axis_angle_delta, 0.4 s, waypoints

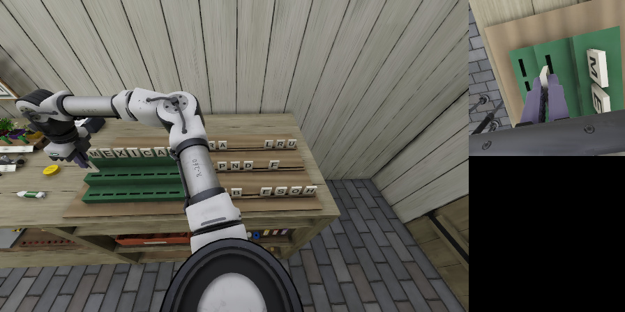R 628 506 161, -1 19 -98, 100 1 -1, 6. Base. Camera 249 -2 595, 67 -2 -74, -3 -100 0

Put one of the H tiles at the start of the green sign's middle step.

position: 0.4 1.0 -1.7; rotation: 0.70 -0.70 -0.16 0.4; gripper: 0.0
base: 0.0 0.0 0.0
